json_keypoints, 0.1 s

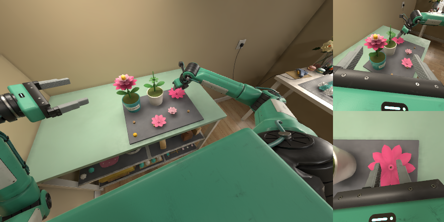R 646 -338 887, 50 8 -86, 14 -99 -1, 34. L 499 138 1149, 45 -84 -29, -89 -43 -14, 110. Camera 124 -31 1398, 56 -24 -79, -40 -92 0
{"right": {"points": [586.8, -347.2, 991.2, 642.4, -310.9, 887.6, 650.2, -364.7, 887.2]}, "left": {"points": [445.1, 239.4, 1184.2, 441.3, 110.2, 1140.4, 557.2, 166.2, 1158.0]}}

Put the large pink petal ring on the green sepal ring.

{"right": {"points": [586.0, -346.9, 987.1, 642.3, -311.0, 883.7, 650.0, -364.8, 883.5]}, "left": {"points": [444.6, 239.9, 1184.1, 440.9, 110.6, 1140.4, 556.8, 166.7, 1158.1]}}
